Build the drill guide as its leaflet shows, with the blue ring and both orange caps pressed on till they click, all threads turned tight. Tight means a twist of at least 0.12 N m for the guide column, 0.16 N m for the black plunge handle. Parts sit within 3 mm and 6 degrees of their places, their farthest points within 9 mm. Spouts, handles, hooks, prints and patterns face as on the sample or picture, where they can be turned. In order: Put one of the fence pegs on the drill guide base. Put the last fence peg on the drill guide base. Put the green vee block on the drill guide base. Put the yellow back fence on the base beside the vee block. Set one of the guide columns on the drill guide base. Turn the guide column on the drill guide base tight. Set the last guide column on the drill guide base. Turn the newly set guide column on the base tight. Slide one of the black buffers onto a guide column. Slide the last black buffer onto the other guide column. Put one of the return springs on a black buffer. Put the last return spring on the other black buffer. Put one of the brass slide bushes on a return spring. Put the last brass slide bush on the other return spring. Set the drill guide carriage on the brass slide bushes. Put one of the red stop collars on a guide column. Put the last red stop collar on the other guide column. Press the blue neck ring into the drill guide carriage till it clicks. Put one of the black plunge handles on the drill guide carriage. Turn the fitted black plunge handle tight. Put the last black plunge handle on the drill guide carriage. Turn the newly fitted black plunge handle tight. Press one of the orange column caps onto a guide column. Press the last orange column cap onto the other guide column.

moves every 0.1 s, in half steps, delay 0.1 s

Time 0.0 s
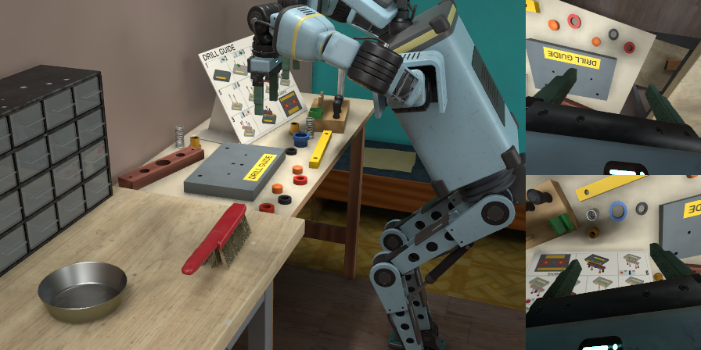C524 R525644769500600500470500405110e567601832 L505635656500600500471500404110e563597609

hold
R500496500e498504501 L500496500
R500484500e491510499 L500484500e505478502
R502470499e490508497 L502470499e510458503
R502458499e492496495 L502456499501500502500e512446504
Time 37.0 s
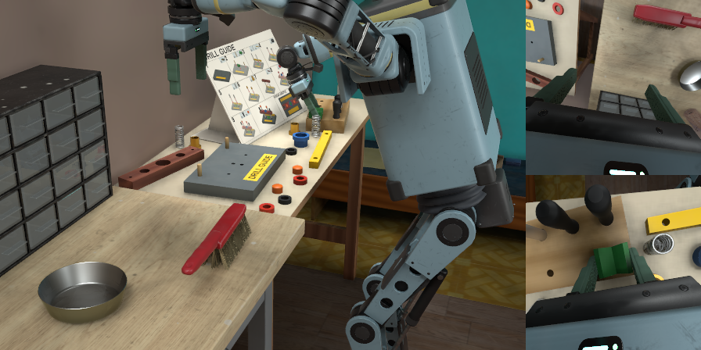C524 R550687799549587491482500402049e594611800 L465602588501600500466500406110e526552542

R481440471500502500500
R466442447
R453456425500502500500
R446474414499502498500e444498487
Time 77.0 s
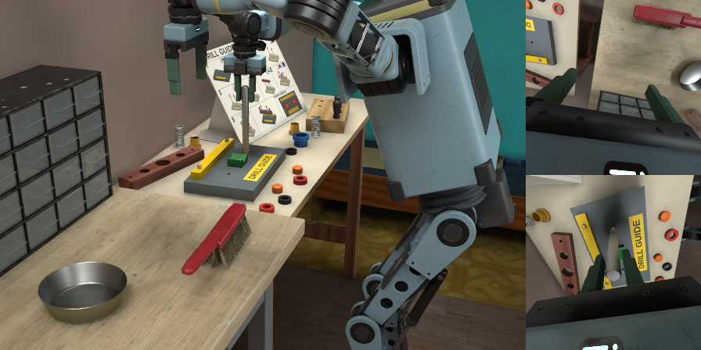C524 R491650717501600500598499479028e545596772 L465601588500600500466500406110e526553542

R500500500500394500500
R502502499500394500500e500500500
R500500500500394500500
R498500501500394500500
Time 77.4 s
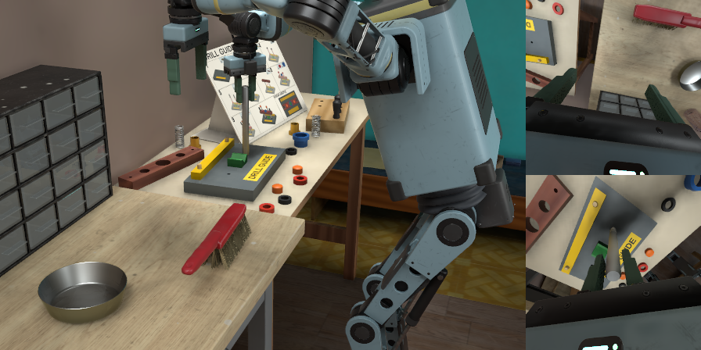C524 R491650717501600500578499563028e545595772 L465601588500600500466500406110e526552542

R500502500500394500500e500498500
R500500500500394500500
R500498500500392500500
R500500500500392500500
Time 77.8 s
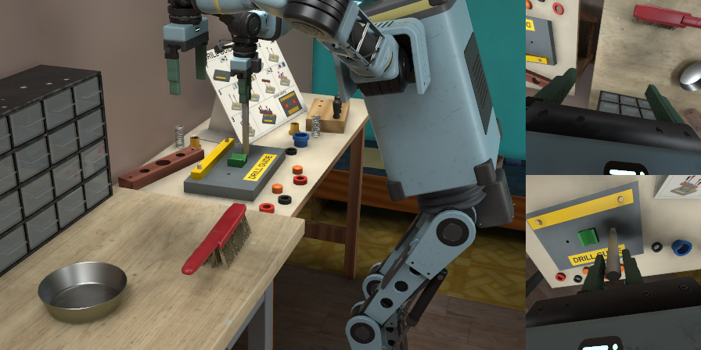C524 R491651717501600500520499598028e545595772 L465602588500600500466500406110e526552542

R500500500500394500500e501498502
R500500500500398500500
R500500500500420500500
R500500500500446500500
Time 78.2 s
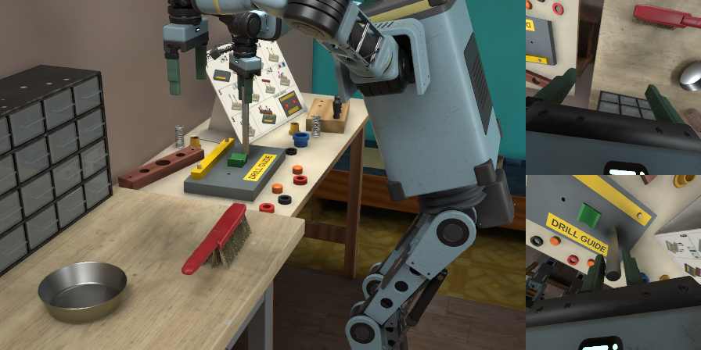C524 R491650717500600501447500585028e545596772 L465602588501600500466500406110e526553542

R500500500500472500500
hold
hold
R500500500500502500472
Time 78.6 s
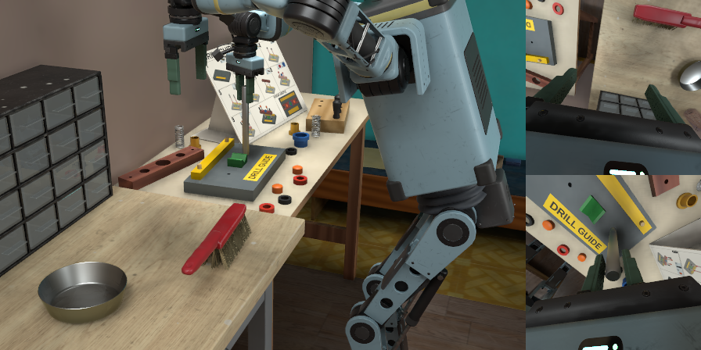C524 R491650717500600501433500574028e545596772 L465602588500600500466500406110e526552542

hold
hold
hold
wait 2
R500500500500530500500e500494500
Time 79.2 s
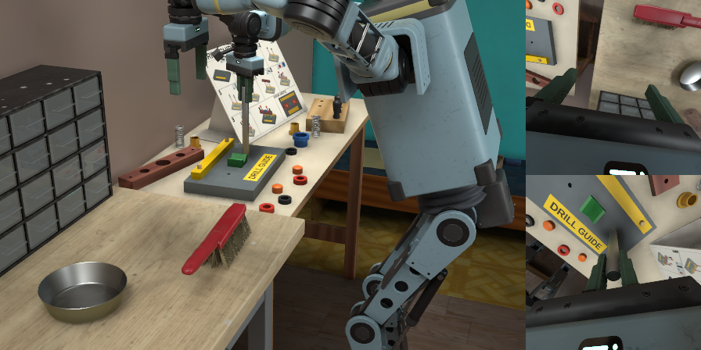C524 R491650717500600501433500574019e545596772 L465602588500600500466500406110e526552542

R500502500500562500500
R500502500500586500500
R500502500500600500500e500500500
R500502500500606500500
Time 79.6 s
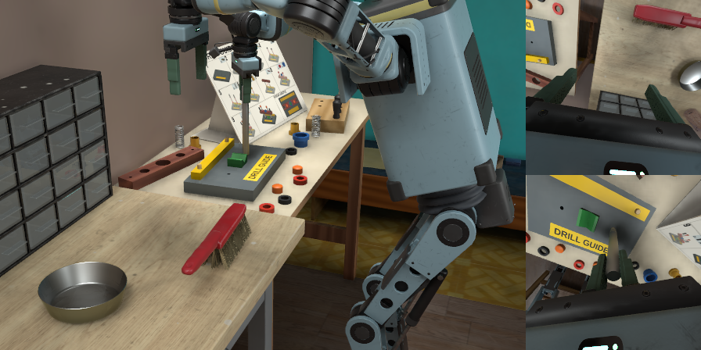C524 R491651717501600500476500597019e545596772 L465602588500600500466500406110e526552542

R500502500500606500500
R500504500500606500500e500498500
R500504500500606500500
R500504500500606500500
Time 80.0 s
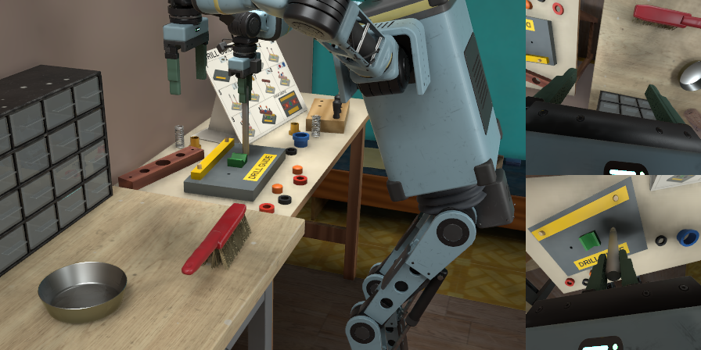C524 R491651717501600500552499585019e545595772 L465601588500600500466500406110e526552542

R500504500500606500500
R500504500500606500500e500498500
R500506500500608500500
R500506500500608500500
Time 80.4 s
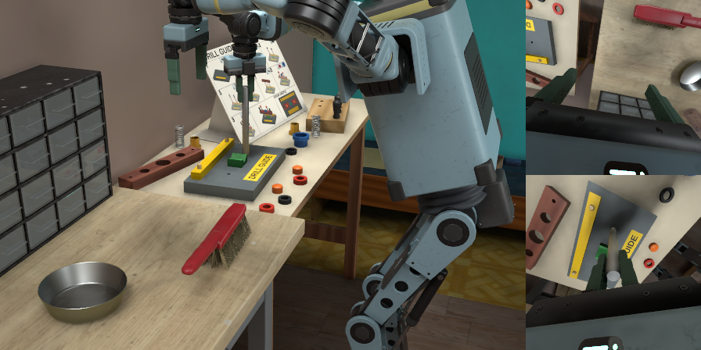C524 R491651717501600500597499524019e545595772 L465602588500600500466500406110e526552542

R500506500500606500500
R500506500500606500500e500498500
R500506500500608500500
R498506501500608500500
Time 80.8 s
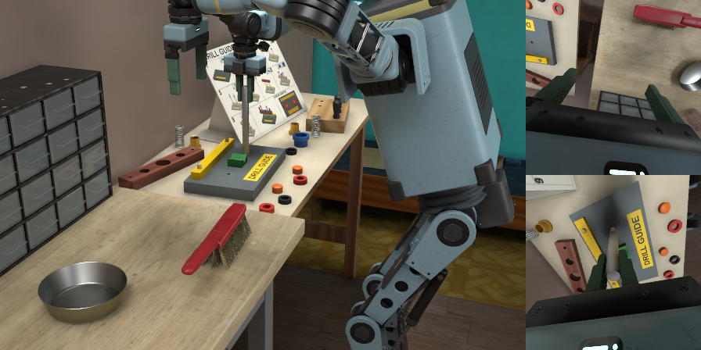C524 R491651717501600500579499439019e545595772 L465602588500600500466500406110e526552542

R498506501500606500500
R500506500500606500500e499498498
R500506500500606500500
R498506501500606500500
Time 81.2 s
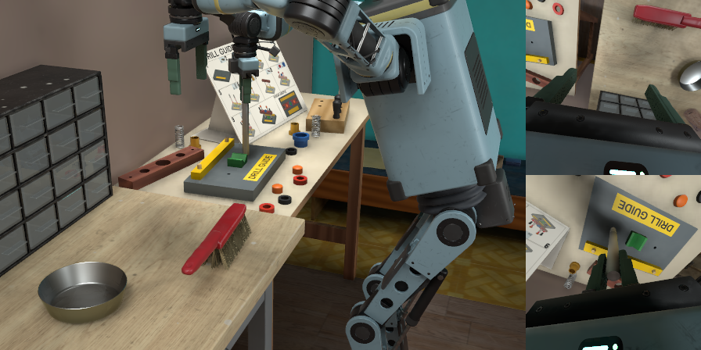C524 R491651717500600500513500401019e545595772 L465601588500600500466500406110e526552542

R498506501500608500500
R498506501500606500500e497498497
R498506501500606500500
R500506500500608500500
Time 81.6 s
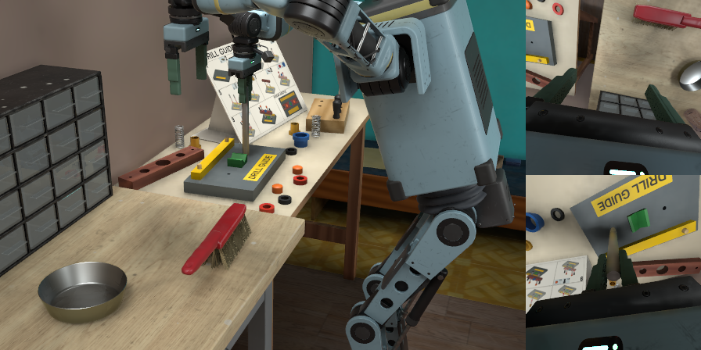C524 R491651717500600500438500421019e545595772 L465602588501600500466500406110e526552542

R500506500500608500500
R498506501500606500500e500498500
R498506501500606500500
R500506500500606500500
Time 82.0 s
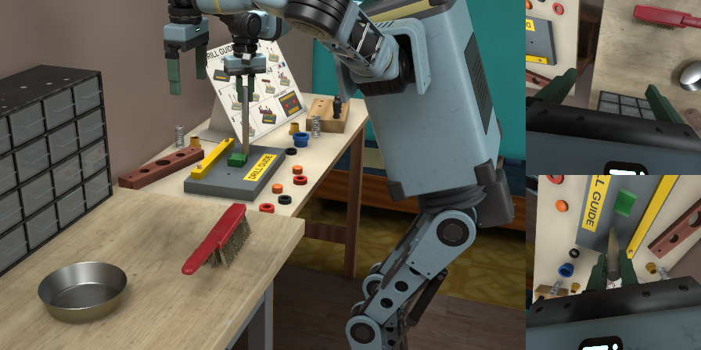C524 R491651717500600500401500489019e545595772 L465602588500600500466500406110e526552542

R500506500500602500500e500500500
R500506500500580500500
R500506500500554500510
R500506500500528500509
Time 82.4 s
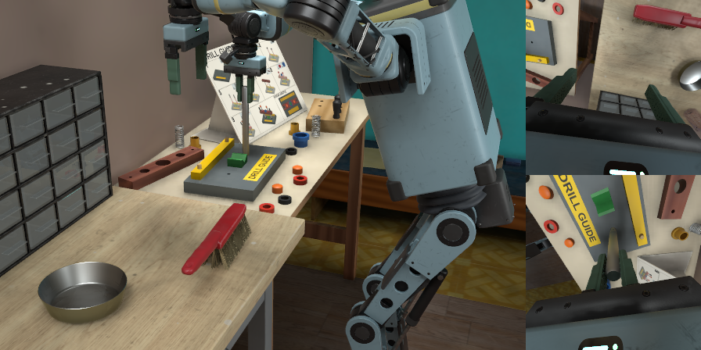C524 R491651717500600500410500543019e545595772 L465601588500600500466500406110e526552542

hold
hold
hold
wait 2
R498500501500470500500
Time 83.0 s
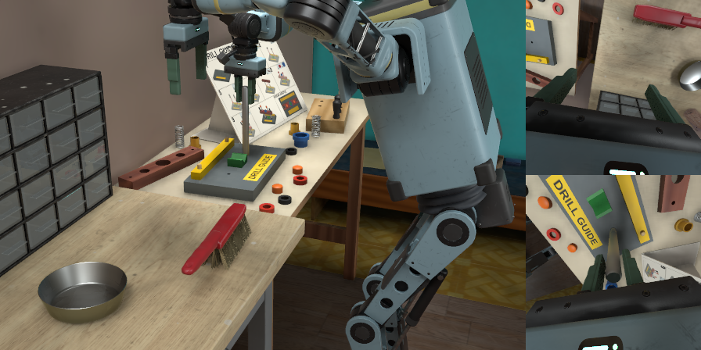C524 R491651717500600500413500550028e545595772 L465601588500600500466500406110e526552542

R500500500500438500500
R500500500500414500500e500498500
R500498500500400500500
R500498500500394500500
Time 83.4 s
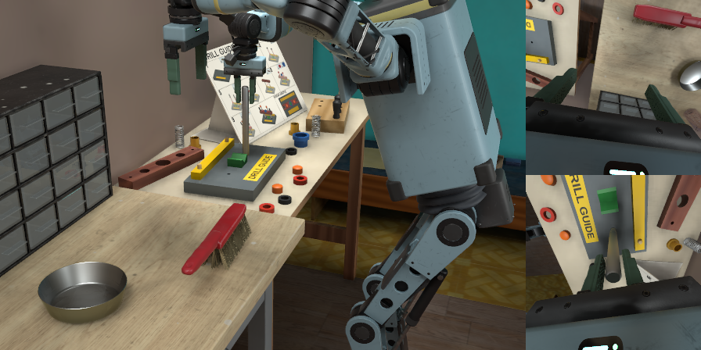C524 R491652717500600500401500513028e545595772 L465602588500600500466500406110e526552542

R500500500499394498500e500498500
R500500500499394498500
R500498500500394500500
R500500500500394500500
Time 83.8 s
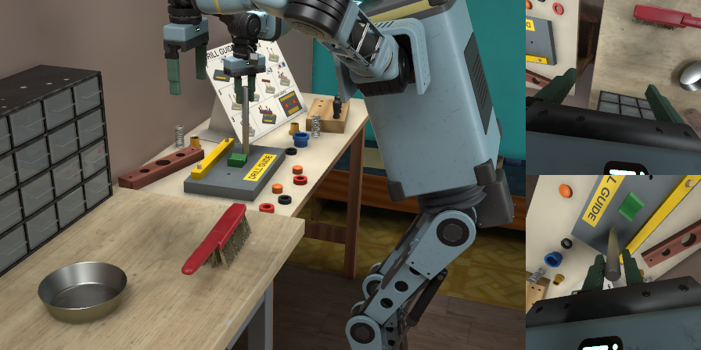C524 R491651717501600500421501439028e545595772 L465602588501600500466500406110e526552542

R500500500500394500500e500496500
R500500500500394500500
R500498500500392500500
R500500500500392500500
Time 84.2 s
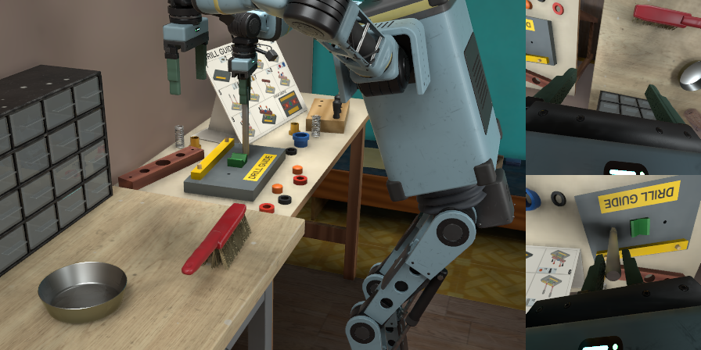C524 R491651717501600500488500401028e545595772 L465602588500600500466500406110e526552542

R500500500500394500500e500496500
R500500500500394500500
R500498500500394500500
R500500500500394500500e500500500
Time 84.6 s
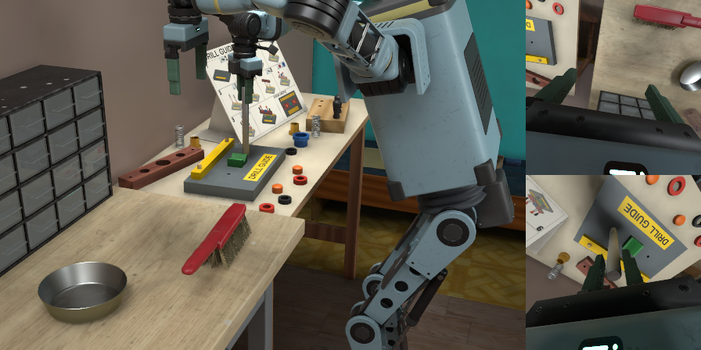C524 R491651717500600500562500422028e545595772 L465602588500600500466500406110e526552542

R500500500500394500500
R500500500500394500500
R500502500500392500500e500498500
R500500500500394500500
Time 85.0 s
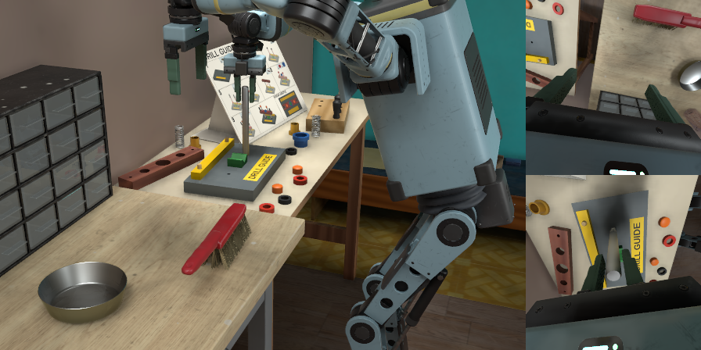C524 R491651717501600500599499489028e545596772 L465602588500600500466500406110e526552542

R500498500500394500500
R500500500500394500500
R498500501500394500500e500498500
R500500500500394500500
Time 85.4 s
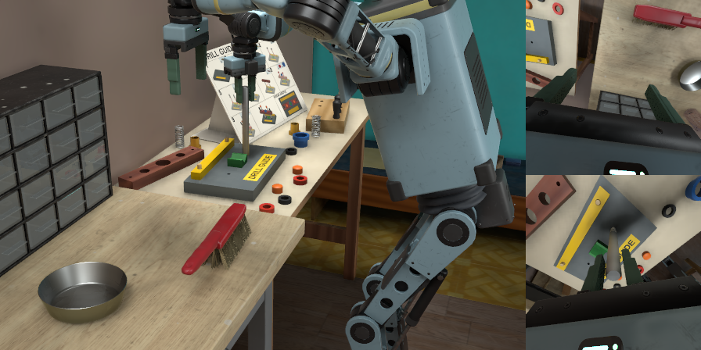C524 R491651717501600500578499563028e545596772 L465602588500600500466500406110e526552542

R500500500500392500500
R500500500500394500500e500498500
R500500500500394500500
R500500500500394500500
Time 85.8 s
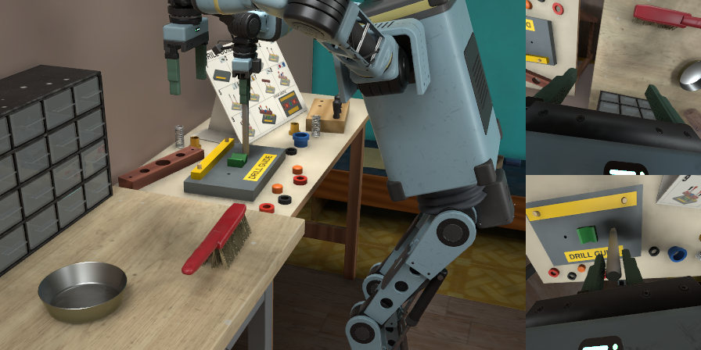C524 R491651717501600500510500600028e545596772 L465602588501600500466500406110e526553542

R500502500500398500500e500500500
R500500500500420500500
R500498500500446500500
R500500500500472500500
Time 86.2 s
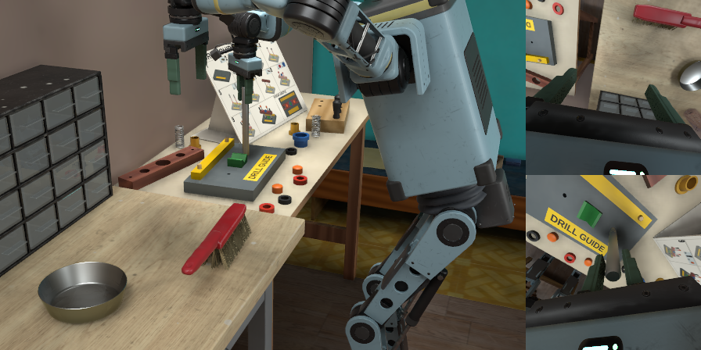C524 R491651717500600501442500582028e545596772 L465602588500600500466500406110e526552542

hold
hold
R500500500500500500472
hold
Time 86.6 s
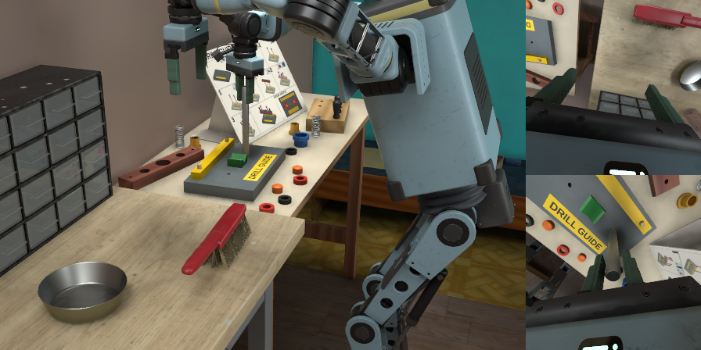C524 R491651717500600501433500574028e545596772 L465602588501600500466500406110e526552542

hold
hold
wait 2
R500500500500532500500
R500500500500564500500
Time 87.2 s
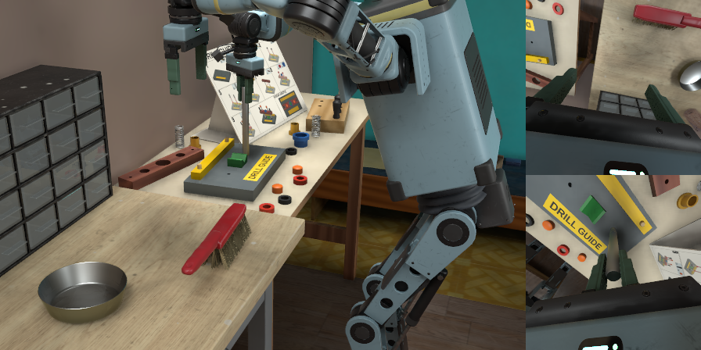C524 R491651717500600500432500574019e545596772 L465602588500600500466500406110e526552542

R500502500500588500500e500496500
R500502500500600500500
R500502500500604500500
R500502500500606500500e500500500
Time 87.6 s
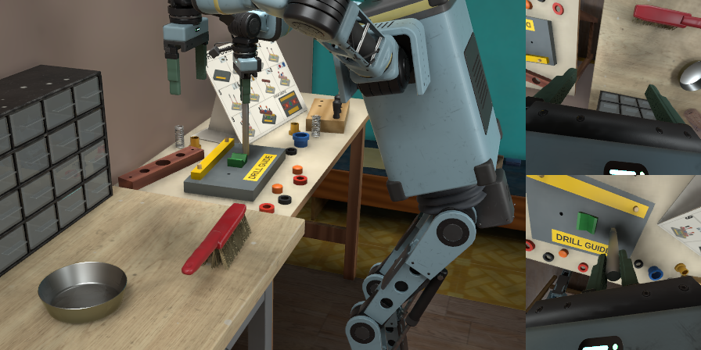C524 R491651717501600500486500599019e545596772 L465602588500600500466500406110e526552542

R500502500500608500500
R500504500500608500500
R500504500500608500500e500500500
R500504500500606500500
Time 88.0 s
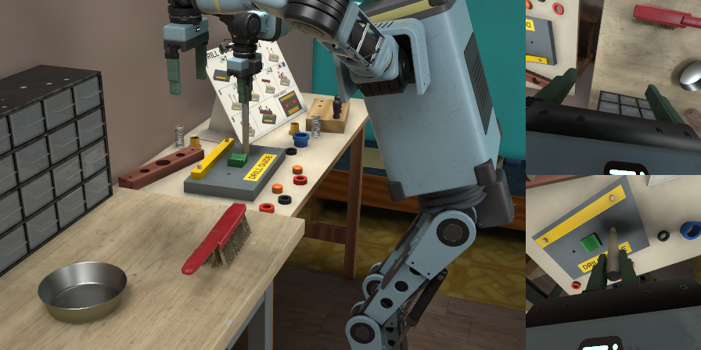C524 R491651717501600500560499580019e545596772 L465602588500600500466500406110e526552542

R500504500500606500500
R500506500500606500500e500500500
R500506500500606500500
R500506500500608500500
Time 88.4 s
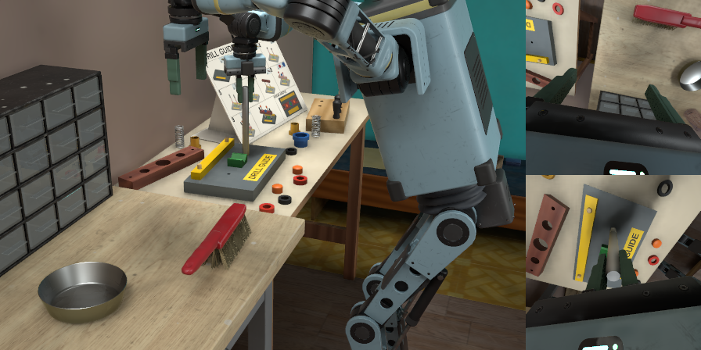C524 R491651717501600500600499504019e545596772 L465602588500600500466500406110e526552542

R500506500500608500500
R498506501500606500500e499500498
R498506501500606500500
R500506500500606500500
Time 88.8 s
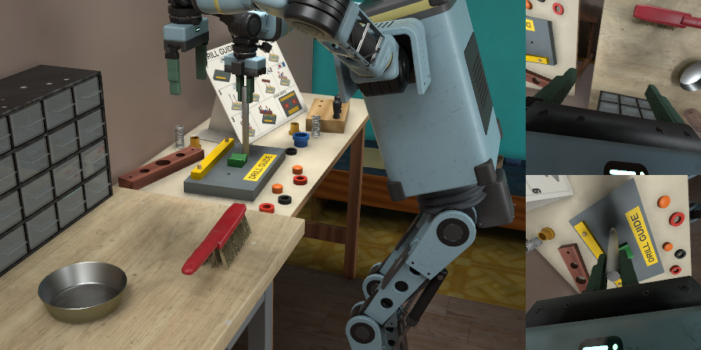C524 R491651717501600500579499439019e545596772 L465602588500600500466500406110e526552542

R498506501500608500500e497500497
R498506501500608500500
R498506501500608500500
R498506501500610500500
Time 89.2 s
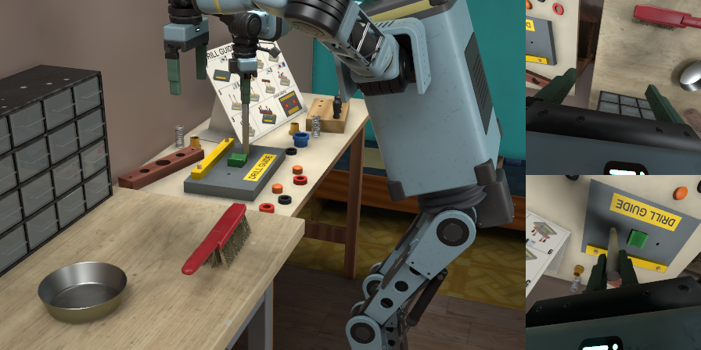C524 R491651717500600500503500400019e545596772 L465602588500600500466500406110e526552542

R500506500500610500500e499498498
R502506499500610500500
R502506499499608498500
R500504500499610498500e500502500
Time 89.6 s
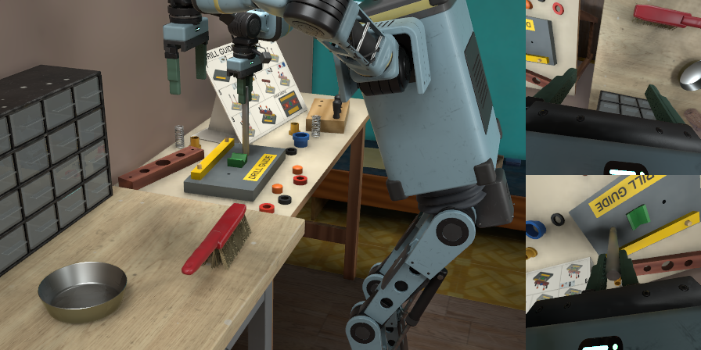C524 R491651717500600500439500421019e545596772 L465601588500600500466500406110e526552542

R500504500500610500500
R500504500500610500500
R499504498500610500500e501498502
R499504498500606500500
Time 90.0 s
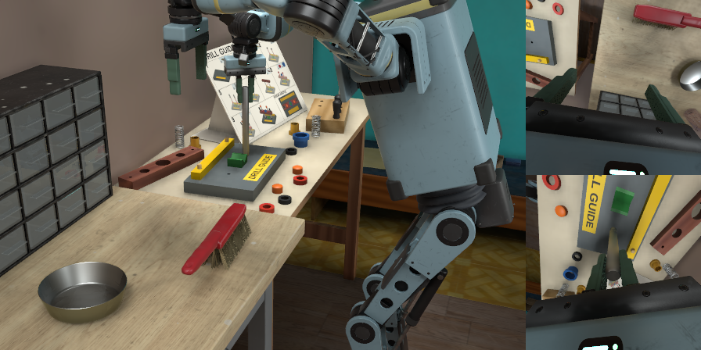C524 R491651717500600500400500498019e545596772 L465602588500600500466500406110e526552542

R500504500500584500500
R498504501500558500500
R498504501500530500500
hold
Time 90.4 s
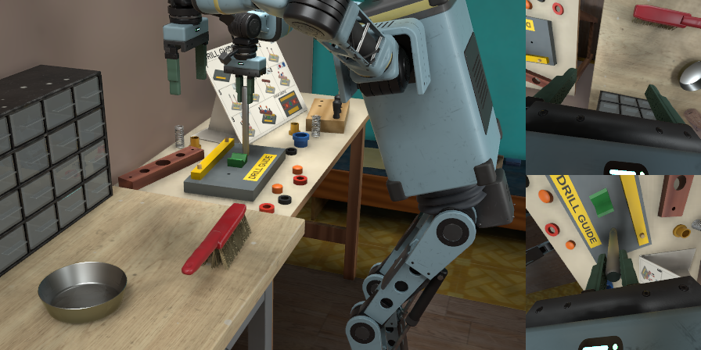C524 R491651717500600500411500546020e545596772 L465602588500600500466500406110e526552542

hold
R501504502500504500510
R501504502500504500509
hold
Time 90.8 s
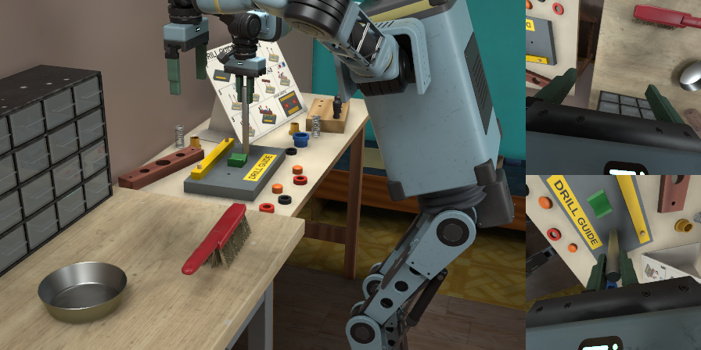C524 R491652717500600500414500550026e545596772 L465602588500600500466500406110e526552542

R499498498500500500500
hold
R500500500
hold
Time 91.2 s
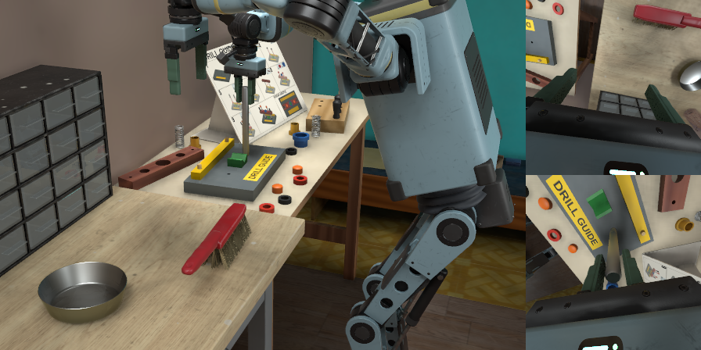C524 R491652717501600500414500551028e545596772 L465602588500600500466500406110e526552542

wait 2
R500500500500500500503
hold
R500486500
R500460500
R502440504500498500500
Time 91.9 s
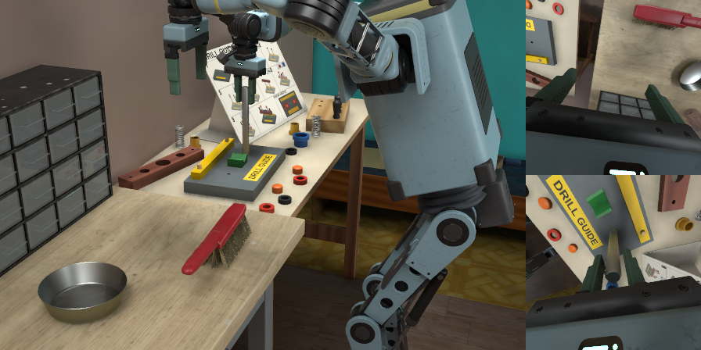C524 R491650717501600500414500551031e545594772 L465602588501600500466500406110e526552542

R508436509500494500500e510462509
R522446532500482500500
R542464563500466500500
R557482582500456500500
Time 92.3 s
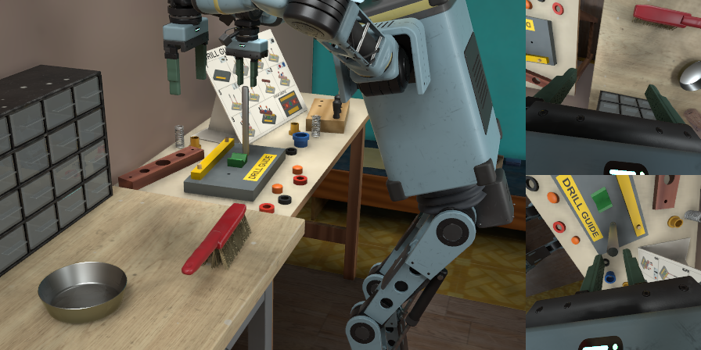C524 R493638720500600500411500545031e547589774 L465602588500600500466500406110e526552542

R560490590500452500500
R559494588500454500500
R559498588501454497500e585502557
R560498585501454497500
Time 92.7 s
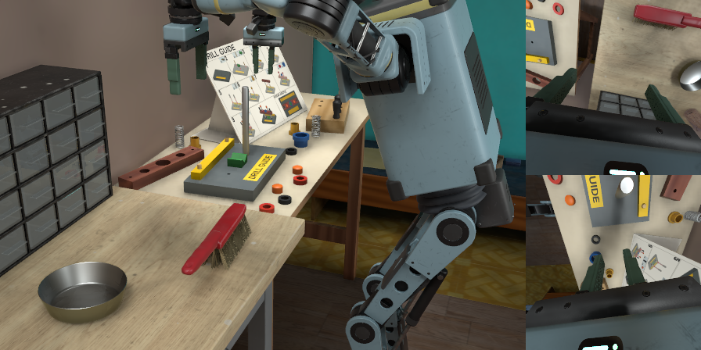C524 R506635739499600500401499513031e563590789 L465602588501600500466500406110e526552542

R559498588500452500500
R560500590500452500503
R560500590500452500500
R559500588502454499506
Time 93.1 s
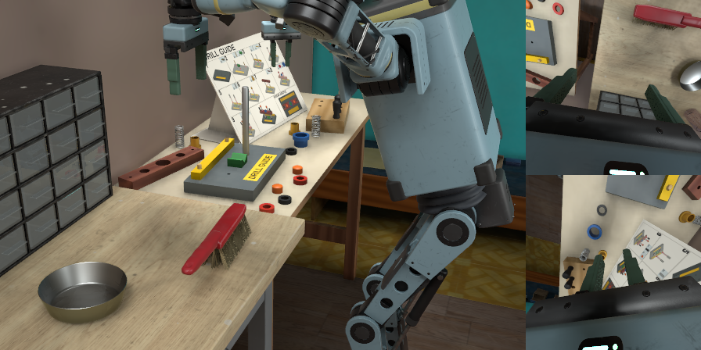C524 R518635758500600500402500478032e583591798 L465602588501600500466500406110e526552542

R559500588502454499500
R559500588500452500503e592500513
R559500588500452500500
R560498590502452499500
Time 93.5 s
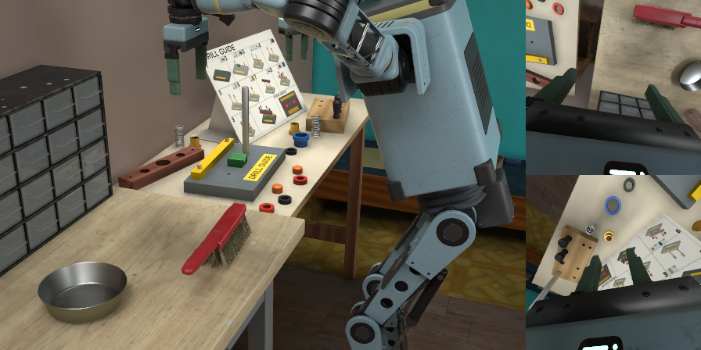C524 R531635777500600500416500446041e603593802 L465602588501600500466500406110e526552542

R562500589502454499500
R559498588500454500500
R558500586500452500500
R559500588502452499500
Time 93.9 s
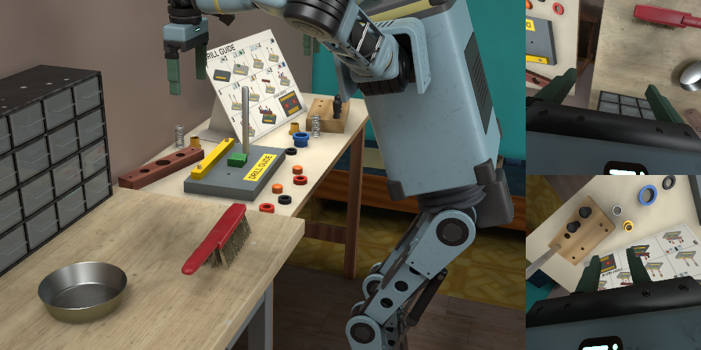C524 R544634796500600500439500421041e620594802 L465602588501600500466500406110e526552542

R559500588502452499500
R559500588500452500500
R561502587500452500500
R561502587503452501500
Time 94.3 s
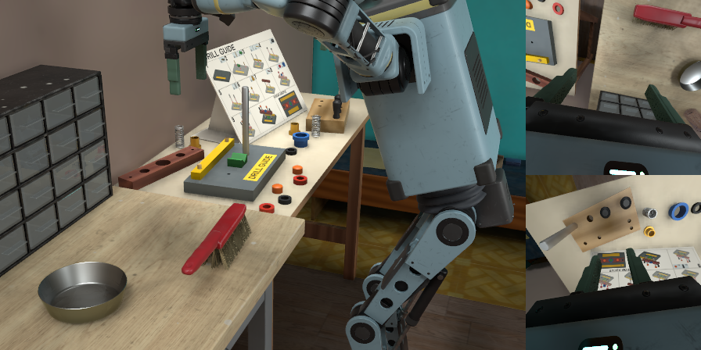C524 R557634815500600499470499405041e631595800 L465602588500600500466500406110e526552542

R559502588503452501500
R554502581502456499500
R548506571502462499500
R531504548502474499500
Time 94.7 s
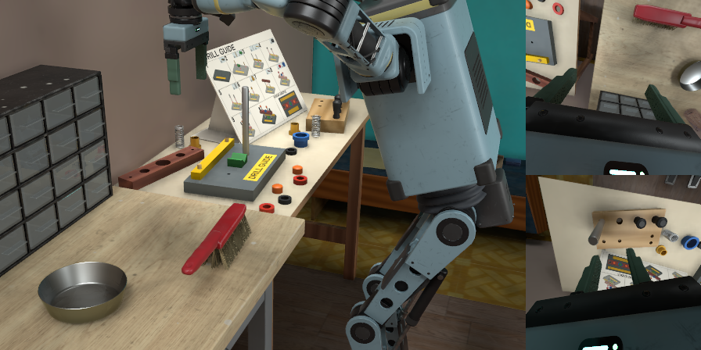C524 R570635833500600499504499400041e637595798 L465602588500600500466500406110e526552542

R514502522
hold
hold
hold
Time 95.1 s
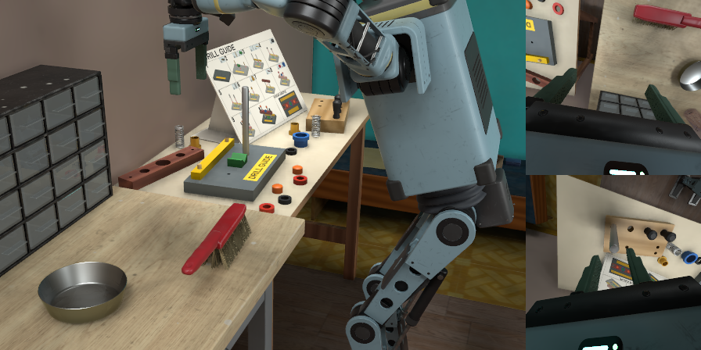C524 R575635840500600500515500401041e637595798 L465602588500600500466500406110e526552542

R499500498500498500500
R499504498
R499520498500500500500
R497538499
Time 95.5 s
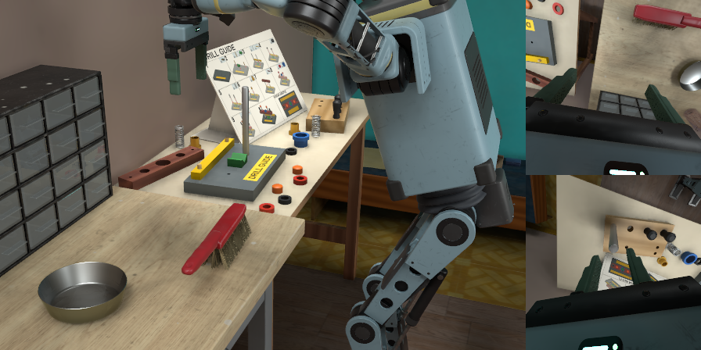C524 R574636839500600500516500401041e637595798 L465602588500600500466500406110e526552542

R498548501
R500550500e504508500
R500550500e504508500
R500550500e503506501
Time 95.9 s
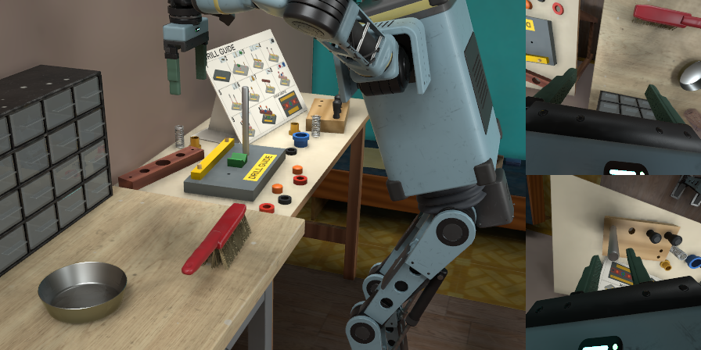C524 R574645839500600500516500401041e638595798 L465602588500600500466500406110e526552542

R501542502e501502502
R500534500e500502500
R500518500e500500500
R500506500502500499500e500500500
